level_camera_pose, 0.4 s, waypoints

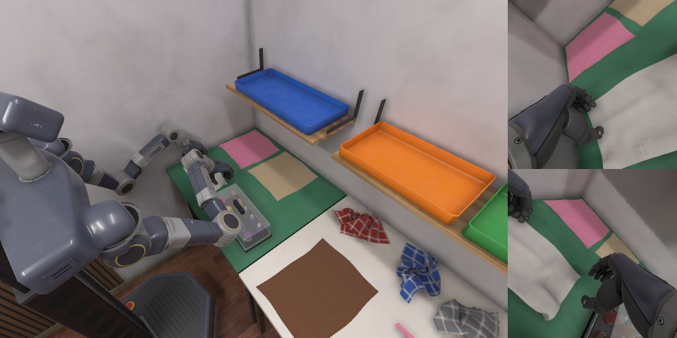R -203 842 815, 0 100 0, 66 0 75, 42, tips 15 18 124, 21 75 126, 4 75 125, -13 76 122, -27 77 109. L -344 896 1011, -7 100 -6, -76 -9 -64, 42, tips 15 -18 124, 21 -75 126, 4 -75 126, -13 -75 122, -28 -77 109. Base. Camera 915, -4 69 72, 100 6 0
R449711454500600500566500575042t500500500i500500500m500500500r500500500l500500500 L414724503493600494424491436042t500500500i500500500m500500500r500500500l500500500 B500500500

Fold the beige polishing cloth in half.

R449691454500600500566500575042r500499500l500499501 L414705503493600494424491436042t500501501m500500499r500501500 B502500500
